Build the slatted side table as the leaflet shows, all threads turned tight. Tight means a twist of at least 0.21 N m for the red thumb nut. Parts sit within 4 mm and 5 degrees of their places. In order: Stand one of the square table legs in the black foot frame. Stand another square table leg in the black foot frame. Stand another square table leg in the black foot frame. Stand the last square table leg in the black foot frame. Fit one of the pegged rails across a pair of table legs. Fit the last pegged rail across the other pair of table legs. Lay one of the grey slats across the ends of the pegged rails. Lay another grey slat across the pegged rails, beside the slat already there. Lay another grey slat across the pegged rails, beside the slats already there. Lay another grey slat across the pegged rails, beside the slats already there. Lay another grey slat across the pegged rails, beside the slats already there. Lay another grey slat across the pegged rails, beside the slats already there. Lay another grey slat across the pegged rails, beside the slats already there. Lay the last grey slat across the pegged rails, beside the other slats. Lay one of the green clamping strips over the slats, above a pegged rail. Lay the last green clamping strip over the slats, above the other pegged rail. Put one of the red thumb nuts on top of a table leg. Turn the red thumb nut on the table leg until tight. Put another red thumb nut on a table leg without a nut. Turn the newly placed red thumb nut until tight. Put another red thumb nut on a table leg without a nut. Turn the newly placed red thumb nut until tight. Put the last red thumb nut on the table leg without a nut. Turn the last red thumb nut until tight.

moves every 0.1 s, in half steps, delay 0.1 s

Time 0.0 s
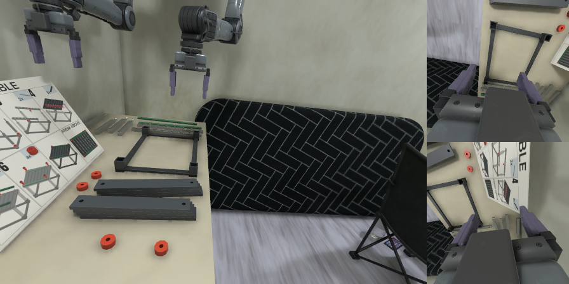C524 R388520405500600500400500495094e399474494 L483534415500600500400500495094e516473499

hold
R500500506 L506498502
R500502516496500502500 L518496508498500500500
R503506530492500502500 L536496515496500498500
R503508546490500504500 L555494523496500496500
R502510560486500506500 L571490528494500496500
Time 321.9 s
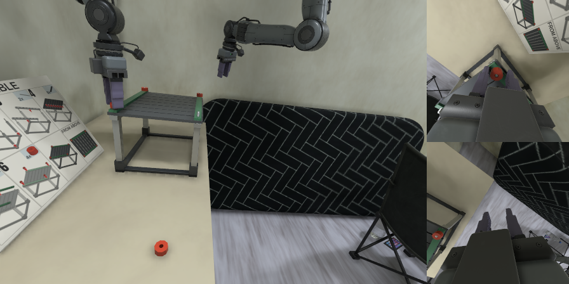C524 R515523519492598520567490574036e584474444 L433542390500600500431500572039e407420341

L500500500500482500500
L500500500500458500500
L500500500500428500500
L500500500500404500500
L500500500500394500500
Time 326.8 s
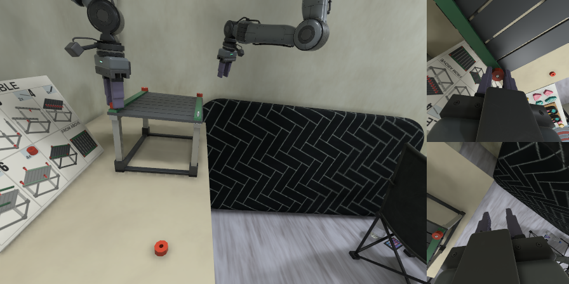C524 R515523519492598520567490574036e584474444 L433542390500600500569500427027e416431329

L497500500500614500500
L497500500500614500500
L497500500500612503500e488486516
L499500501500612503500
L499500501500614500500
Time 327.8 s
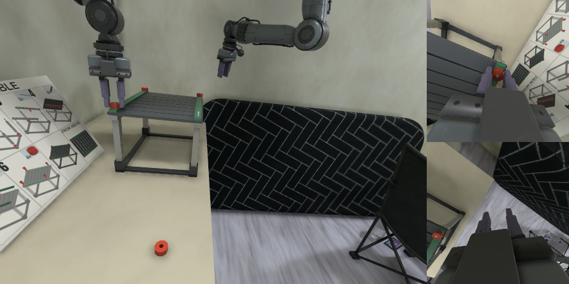C524 R515523519492598520567490574036e584474444 L433542390501600500401501483027e410424335

L500500503500610500500
L500500503500604500500
L500500503501582501500
L500500503501556501512
L500500503500528500500
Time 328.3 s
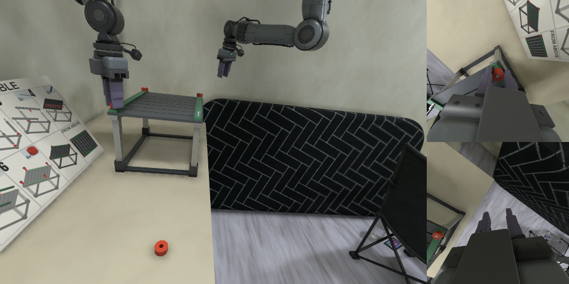C524 R515523519492598520567490574036e584474444 L433542390501600500426501567027e407421340

L500500503501508501500
hold
hold
hold
hold
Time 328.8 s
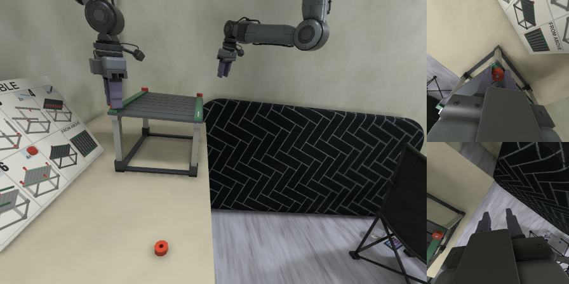C524 R515523519492598520567490574036e584474444 L433542390501600500431500573027e407420341

hold
L500500500500500500500
hold
L500500500500496500500
L501500499500480500500
L501500499500460500500
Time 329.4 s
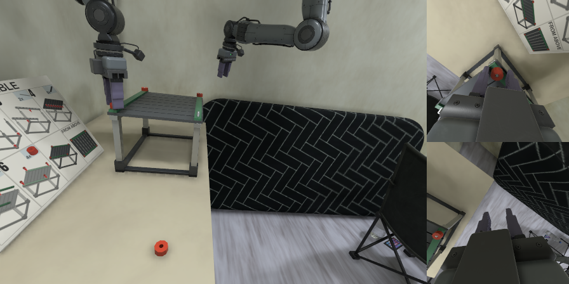C524 R515523519492598520567490574036e584474444 L433542390501600500431500572039e407421341

L500502500500430500500e504506493
L500502500500404500500
L499500501500392500500
L500500497500388500500
L500500500500386500500
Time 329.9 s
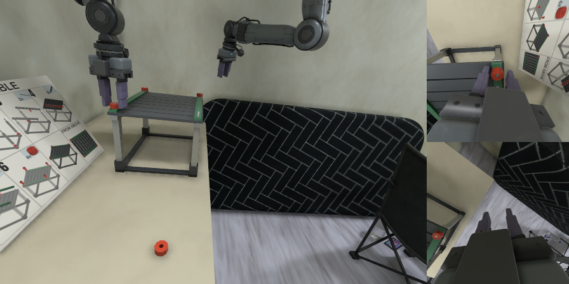C524 R515523519492598520567490574036e584474444 L433542390500600501400500509039e409423337

L500500500500388500500
L500500500500388500500e508510491
L501500499500386500500
L499500501500388500500
L500500500500388500500
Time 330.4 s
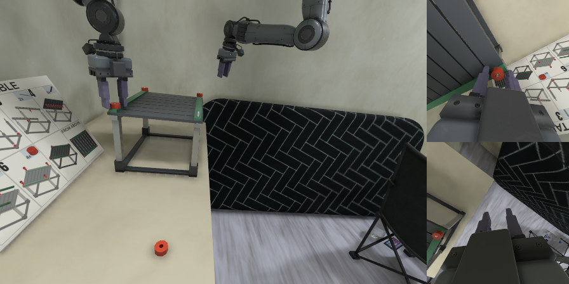C524 R515523519492598520567490574036e584474444 L433542390500600501445500416039e412426333

L500500500500388500500
L501500499500386500500
L500500500500388500500e507510496
L500500500500388500500
L499500501500388500500
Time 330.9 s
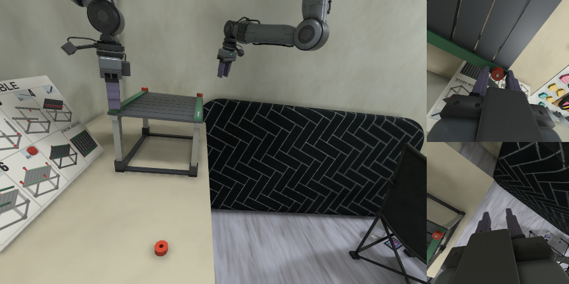C524 R515523519492598520567490574036e584474444 L433542390499600500548500412039e415430330

L501500499499386499500
L501500501500386500500
L500500500500388500500e508508494
L500500500500388500500
L499500501500388500500
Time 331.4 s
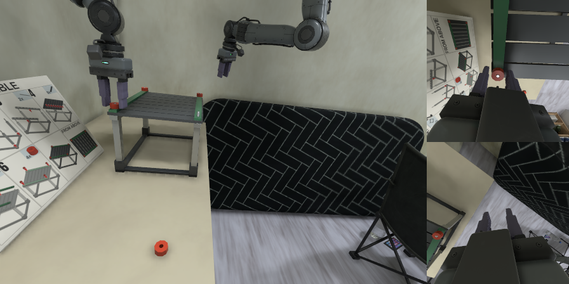C524 R515523519492598520567490574036e584474444 L433542390500600499600500500039e418433328

L501502499500388500500
L501500499500396500500
L500500500500418500500
L499500501500446500500
L500500500500472500500
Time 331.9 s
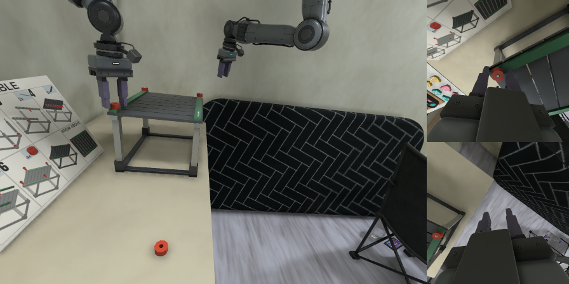C524 R515523519492598520567490574036e584474444 L433542390500600500556500583039e421436325

L500500500500492500483
L500500500
hold
L500500500500500500500
hold
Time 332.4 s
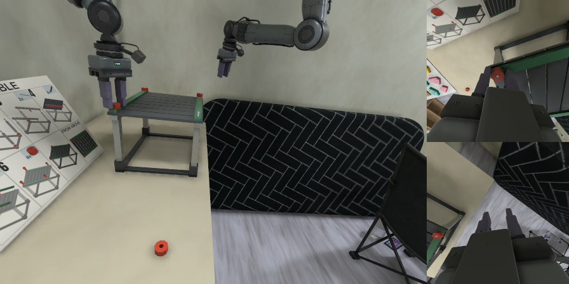C524 R515523519492598520567490574036e584474444 L433542390500600500546500589028e422437325

hold
L500500500500500500492
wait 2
L500500500500518500500e493494504
L500500500500542500500
L500500500500572500500
L500500500500596500500
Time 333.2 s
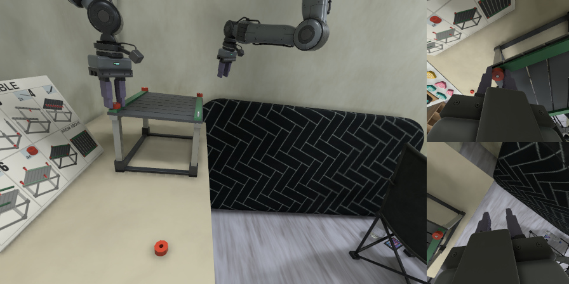C524 R515523519492598520567490574036e584474444 L433542390500600500559500581027e421436326

L500500500500606500500
L500500500500610500500
L499500499500612500500e485486513
L499500499500612500500
L499500499500612503500
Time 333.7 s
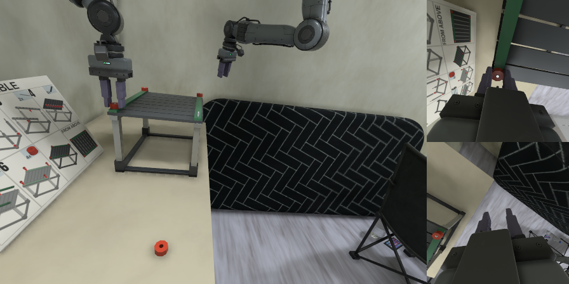C524 R515523519492598520567490574036e584474444 L433542390501600500600499495027e418433328

L499500499500612503500
L497500500500612500500
L497500500501612501500e488486513
L497500500501612501500
L497500500501612501500
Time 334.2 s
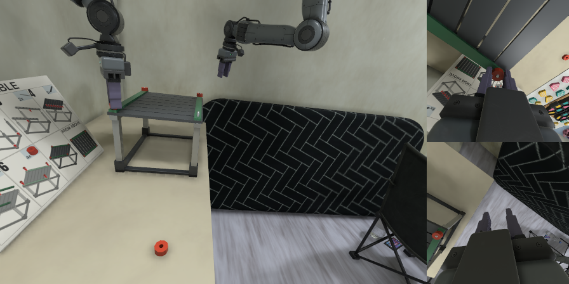C524 R515523519492598520567490574036e584474444 L433542390500600500544500410027e414430331

L499500501501612501500
L499500501500608503500
L499500501501596501500e490488513
L499500501500586500500
L497500503500576500500
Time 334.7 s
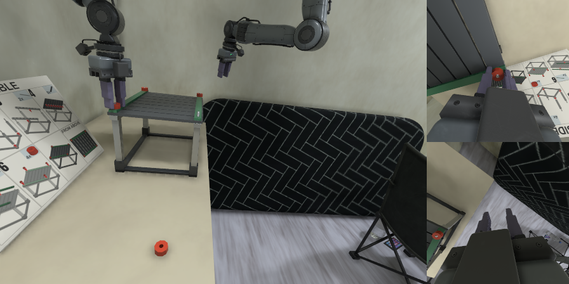C524 R515523519492598520567490574036e584474444 L433542390500600500447500415027e412426333

L497500503500570500500
L497500503500568500500
L497500503501564501500
L497500503501548501500
L499500501500532500500
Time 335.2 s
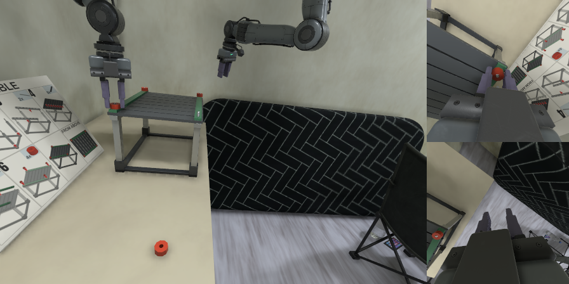C524 R515523519492598520567490574036e584474444 L433542390500600500406500466027e410425336

L499500499500526500500
L499500499500524500500
L499500499500522500500
L499500499500526500500e495492509
L499500499500542500504
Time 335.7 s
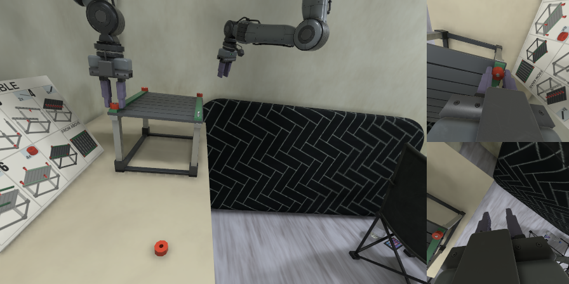C524 R515523519492598520567490574036e584474444 L433542390501600501400501490026e410424336

L499500499499558501500
L499500499499566501500
L499500499500492500500
hold
hold
